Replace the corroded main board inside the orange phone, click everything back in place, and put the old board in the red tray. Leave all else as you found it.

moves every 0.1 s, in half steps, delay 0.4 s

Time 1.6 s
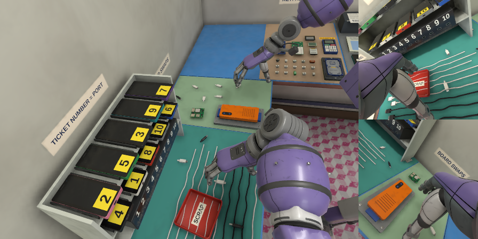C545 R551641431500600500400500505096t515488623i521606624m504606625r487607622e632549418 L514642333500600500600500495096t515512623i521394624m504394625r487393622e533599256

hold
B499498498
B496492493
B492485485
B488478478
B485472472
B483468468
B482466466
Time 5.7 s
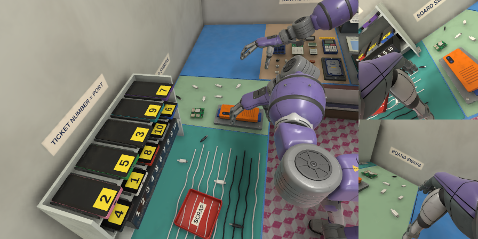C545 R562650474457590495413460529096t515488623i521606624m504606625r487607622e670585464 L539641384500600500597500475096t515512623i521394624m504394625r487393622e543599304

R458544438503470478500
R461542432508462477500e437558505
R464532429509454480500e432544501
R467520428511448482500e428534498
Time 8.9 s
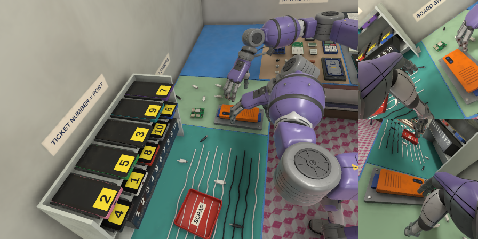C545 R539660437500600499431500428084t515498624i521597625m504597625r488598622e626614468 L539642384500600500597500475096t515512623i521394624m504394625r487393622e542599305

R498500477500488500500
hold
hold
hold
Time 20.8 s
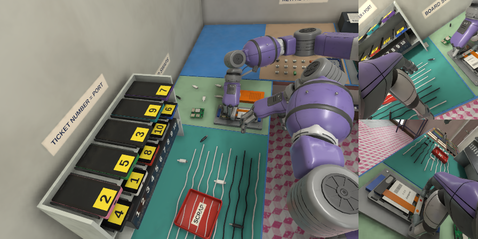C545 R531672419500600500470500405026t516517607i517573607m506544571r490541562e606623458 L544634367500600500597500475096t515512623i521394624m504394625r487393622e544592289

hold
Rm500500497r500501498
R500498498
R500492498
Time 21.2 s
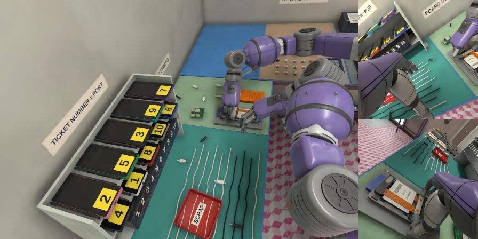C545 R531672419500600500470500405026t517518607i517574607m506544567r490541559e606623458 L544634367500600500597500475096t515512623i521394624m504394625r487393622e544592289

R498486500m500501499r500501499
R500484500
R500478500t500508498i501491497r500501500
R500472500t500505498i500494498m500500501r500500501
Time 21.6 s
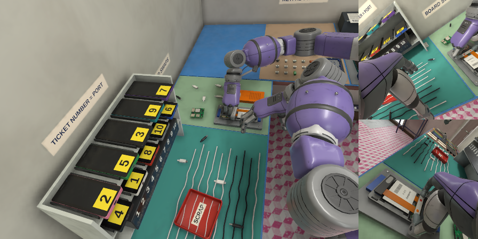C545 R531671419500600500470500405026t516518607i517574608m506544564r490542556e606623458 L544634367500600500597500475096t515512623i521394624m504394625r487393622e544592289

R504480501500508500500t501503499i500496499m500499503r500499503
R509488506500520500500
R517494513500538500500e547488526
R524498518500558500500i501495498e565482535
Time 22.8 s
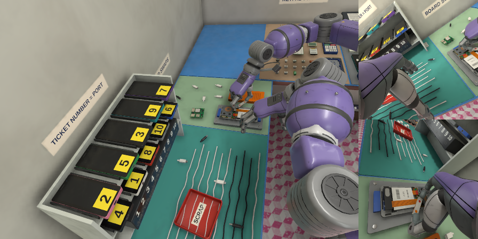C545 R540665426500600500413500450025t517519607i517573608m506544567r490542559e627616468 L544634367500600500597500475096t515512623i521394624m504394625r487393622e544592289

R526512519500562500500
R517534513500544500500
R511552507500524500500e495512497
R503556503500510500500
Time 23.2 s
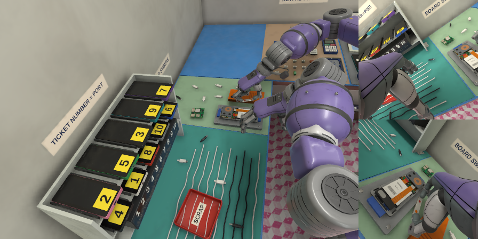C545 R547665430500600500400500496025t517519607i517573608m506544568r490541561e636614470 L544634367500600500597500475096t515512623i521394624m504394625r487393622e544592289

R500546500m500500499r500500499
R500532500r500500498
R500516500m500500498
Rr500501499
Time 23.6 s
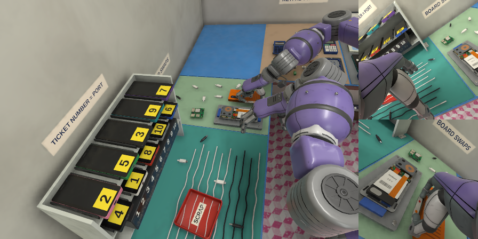C545 R551673433500600500405500530025t517519607i517573608m506544569r490541562e637616469 L544634367500600500597500475096t515512623i521394624m504394625r487393622e544592289

hold
hold
R502504500t499502499i500497499
R502502500t500501500i500499500r500499500
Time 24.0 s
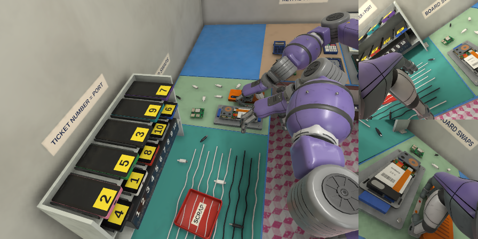C545 R551678433499600500405499530025t517518607i517573607m506544567r490541560e636618469 L545634367500600500597500475096t515512623i521394624m504394625r487393622e544592289

R500502500499500498500t499499500i500501500
R500500500t499498500i500502500
R500488500t499497501i500503500
R500474500t500497502i499503500
R500454500t500499500i499503500m500500503r500500503
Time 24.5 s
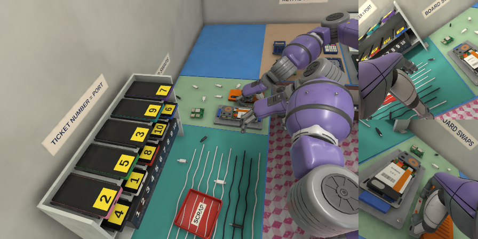C545 R551678433499600500405499530025t516518607i517573607m506544567r490542560e636618469 L544634367500600500597500475096t515512623i521394624m504394625r487393622e544592289

R496440499m500500505r500499504
R483446494m500500506r500499505
R467460485
R440478475m500500502r500500502
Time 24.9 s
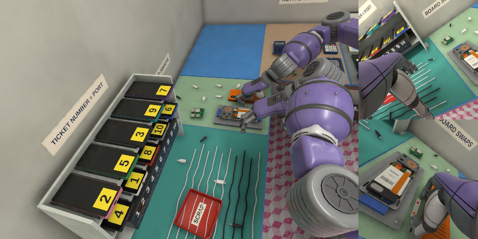C545 R551674433500600500405500530030t516515609i516577607m506544567r490541560e636617469 L544634367500600500597500475096t515512623i521394624m504394625r487393622e544592289

R418492465m500500501e409518475
R408498462e403518467
R410498463e408514462
R433500471
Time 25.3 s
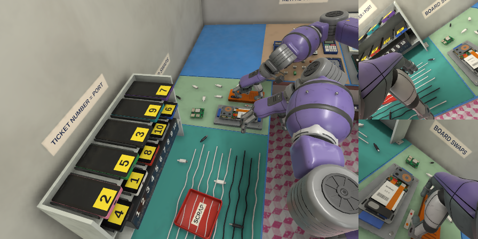C545 R546664431500600499405500530031t516515608i516578607m506544573r490540565e633615469 L544634367500600500597500475096t515512623i521394624m504394625r487393622e544592289

R455500481
R480502491
hold
R500500500
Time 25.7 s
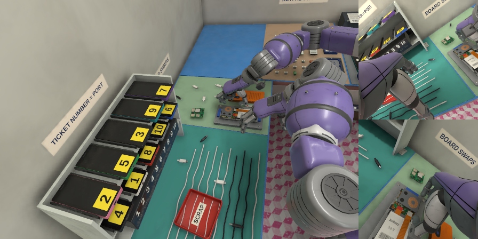C545 R528663424500600499405501530031t516515608i516578607m506544574r490540566e615619463 L544634367500600500597500475096t515512623i521394624m504394625r487393622e544592289

hold
hold
hold
R502512500
R502524500
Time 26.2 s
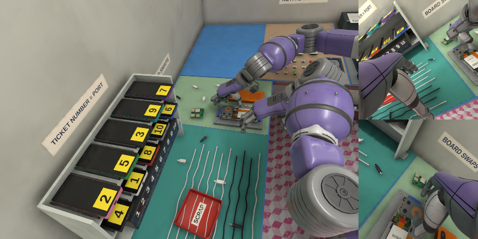C545 R524664422500600500405500530031t516515608i516578607m506544574r490540566e609620460 L544634367500600500597500475096t515512623i521394624m504394625r487393622e544592289

R502530500
R500528500
R500524500
R500518500
R500510500
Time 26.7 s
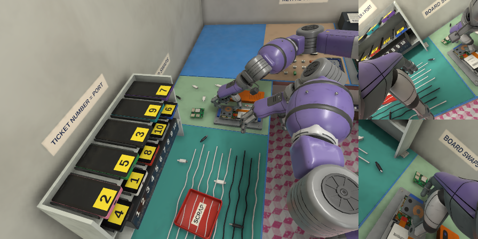C545 R524667422500600500405500530031t516515608i516578607m506544574r490540566e609621460 L544634367500600500597500475096t515512623i521394624m504394625r487393622e544592289

hold
hold
Rt500502499i500497501
R500500500t501504499i501495501
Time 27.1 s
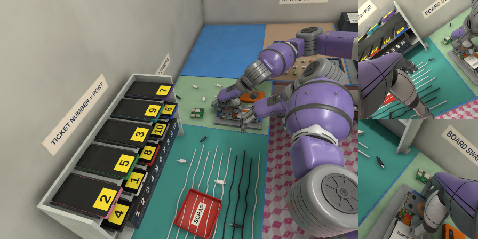C545 R524671422500600500405500530031t516515608i516578607m506544574r490540566e610623459 L544634367500600500597500475096t515512623i521394624m504394625r487393622e544592289

Rt501504499
R500502500t501505500i501495500
Rt500500499i500495500
R500500500t500502499i500497498
Rt500509498i501492496m500500498r500500498
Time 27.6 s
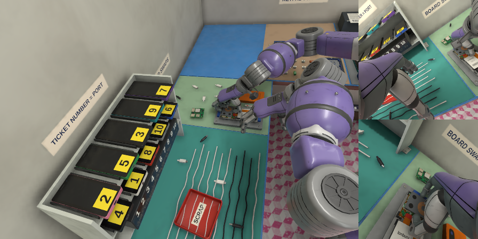C545 R524671422500600500405500530027t516517607i516574608m506544574r490540566e610623459 L544634367500600500597500475096t515512623i521394624m504394625r487393622e544592289

Rt501515496i502487494m500500497r500500497
Rt501516496i502485494m500500497r500500497
Rm500500497r500500497
Rt501515496m500500497r500500497
Rm500500497
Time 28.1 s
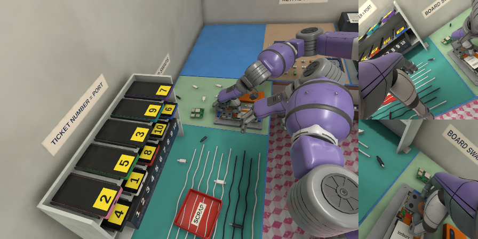C545 R524672422500600500405500530023t516519606i517572607m506544573r490540564e610624459 L544634367500600500597500475096t515512623i521394624m504394625r487393622e544592289

Rm500500497r500501497
hold
Rm500500497r500501497
hold
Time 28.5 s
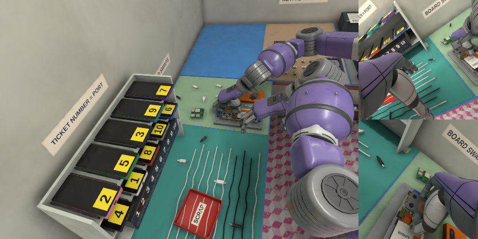C545 R524672422500600500405500530022t516520606i517572607m506544569r490540560e610624459 L544634367500600500597500475096t515512623i521394624m504394625r487393622e544592289

R500494500
R500486500m500501498r500501499
R500482500
R500482500
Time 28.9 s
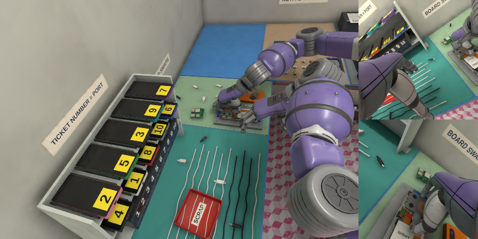C545 R524672422500600500405500530022t516520607i517572607m506544565r490541557e610624459 L544634367500600500597500475096t515512623i521394624m504394625r487393622e544592289

R500472500t501510496i502490496r500501500
R500476498500498500500t501507498i501493498m500500501r500500501
R495486488500486500500t501504498i500496499m500500503r500499502
R487494476500470500500t501502499i500497500m500499504r500499504
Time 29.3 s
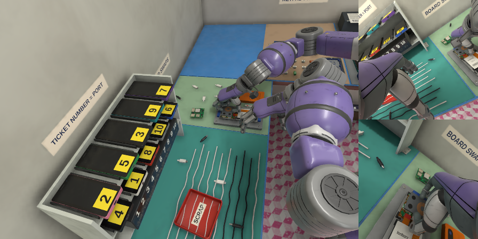C545 R524670422500600500405500530021t516521607i517571607m506545563r490542556e610623459 L544634367500600500597500475096t515512623i521394624m504394625r487393622e544592289

R481498462500450500500i500497499m500499504r500499504e488490497
R474498448500434500500
R471500443500426500500m500500503r500499502
R470500439500420500500
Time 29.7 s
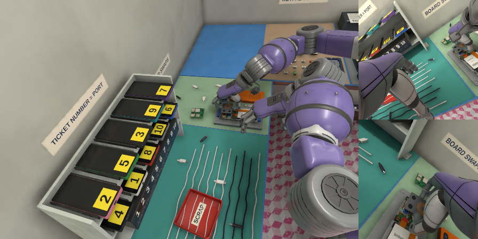C545 R524665420500600500403500524021t516521607i517571608m506545565r490542557e609621460 L544634367500600500597500475096t515512623i521394624m504394625r487393622e544592289

R470500441500420500500
R470500441500420502500
R471500443500426502500
R474504446500430502500
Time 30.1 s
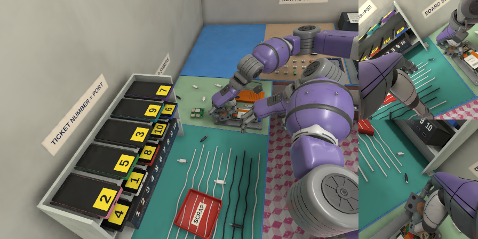C545 R518665410500600500403500477021t516521607i517571608m506544569r490541561e605620458 L544634367500600500597500475096t515512623i521394624m504394625r487393622e544592289

R481522460500448500500
R487542476500468500500
R494554490500484500500e489520479
R499554496e499518489
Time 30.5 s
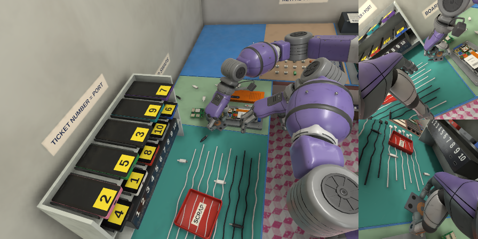C545 R512665398500600500429500429021t516521607i517571608m506544570r490541562e595621450 L544634367500600500597500475096t515512623i521394624m504394625r487393622e544592289

R500542500
R502526500
hold
R500502500
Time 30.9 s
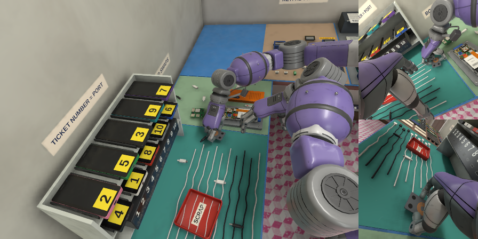C545 R510674393500600500446500416021t516521607i517571608m506544570r490541562e588625442 L544634367500600500597500475096t515512623i521394624m504394625r487393622e544592289

hold
hold
Lt505497501i500498499
Lt534476502i501487494m500492499r500497499
Lt556446489i503477488m500478495r499488496
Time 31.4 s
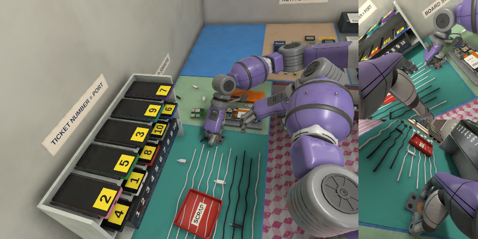C545 R510678393500600500446500416021t516521607i517571607m506544570r490541562e589627442 L544634367500600500597500475096t515512623i521394624m504394625r487393622e544592289

Lt551421468i505467476m500465486r497476488
Lt513414454i504476481m500469484r496473484
Lt484437463i503485486m500481487r497482487
Li501494494m501490491r498490492
Lt488491497i501500499m501496496r499496496
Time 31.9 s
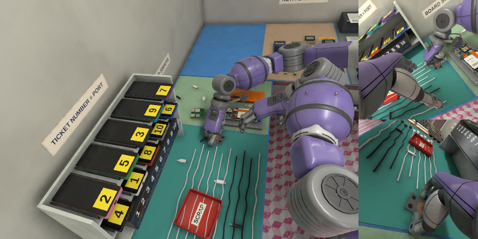C545 R510678393500600500446500416021t516521607i517571607m506544570r490541562e589627442 L544634367500600500597500475090t551488624i522383619m504383624r487388620e544592289

Lt497503506i501507507m500523515r500508506
Lt493510512i502519515m500580516r503554519
Lt485516515i502522516m501605476r506595493
Lt475518511i502517511m501575440r506585452
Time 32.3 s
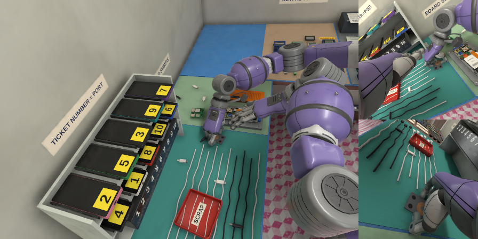C545 R510678393500600500446500416021t516521607i517571607m506544570r490541562e589627442 L544634367500600500597500475031t562400577i526358600m504351607r483361604e544592289

Lt483512505i501510505m501527447r503542440
Lt490505501i500509504
Lt498503501m500500494
Lm500500498r500500497
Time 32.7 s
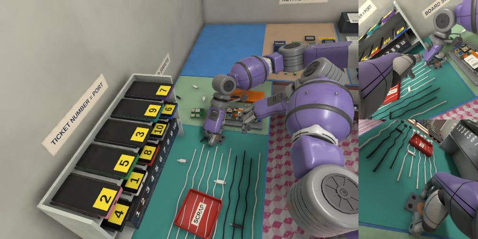C545 R510678393500600500446500416021t516521607i517571607m506544570r490541562e589627442 L544634367500600500597500475000t551409589i528376614m505433618r487420620e544592289

Rt500501499i500499500 Lt500502500
R500502500t500501500i500499500 Lr500500499
R500504500t500499500i500501500
Rt500498500i500502500
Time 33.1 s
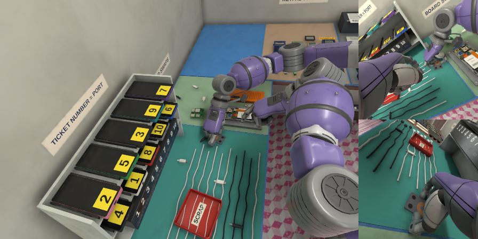C545 R510678393500600500446500416021t516521607i517571607m506544570r490541562e589627442 L544634367500600500597500475000t533420594i529389621m505460565r490462560e544592289

Rt500497500i500503500
Rt499496500i499504500
Rt499495501i499506501m500500502r500500502
Rt500495501i499506501m500500503r500500503
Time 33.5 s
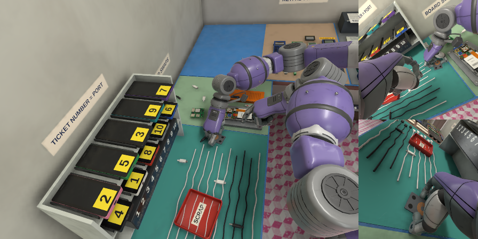C545 R510678393500600500446500416021t516521607i517572607m506544570r490541562e589627442 L544634367500600500597500475000t533422594i529390621m505460564r490463559e544592289

Rt500495501i499505501m500500503r500500503
Rt501495501m500500502r500500502
hold
Rm500500501r500500501
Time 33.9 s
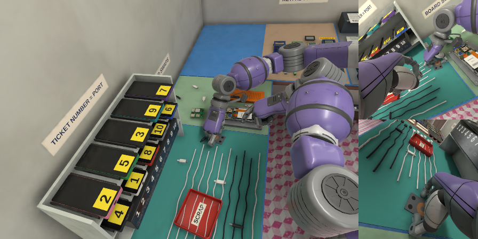C545 R510678393500600500446500416026t515519606i516576607m506544570r490541562e589627441 L544634367500600500597500475000t533422594i529390621m505460564r490463559e544592289

R501500504t501496500
R501492504i500499500
R501488502i500498500
R500490500t500501499
Rt500503499
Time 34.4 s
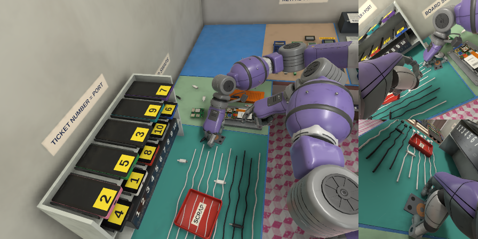C545 R510678393500600500446500416031t515516607i516580608m506544574r490540566e589627441 L544634367500600500597500475000t533422594i529390621m505460564r490463559e544592289

hold
hold
R500482500t501505500i501495500 L503508513501504502500
R500464500t501510500i501489500 L509518529503508505500e498500524
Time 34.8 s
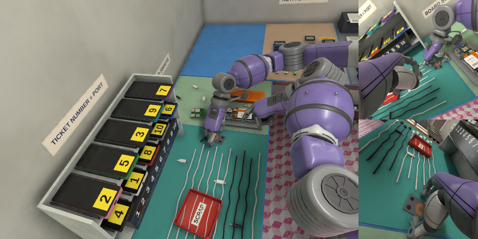C545 R510676393500600500446500416032t516514607i516579608m506544574r490540566e589626442 L544634367500600500597500475000t533422594i529390621m505460564r490463559e544592289

R501448504t501511500i501489500 L516532551504512509500
R505444512500498500500t500505500i500499500 L522542569505516514500
R512458534500492500500t500503498i501495497m500500499r500500499 L527554583506520516500
R518476558498488501500t500494500i501497500m500500501r500499500 L528556592508522518500
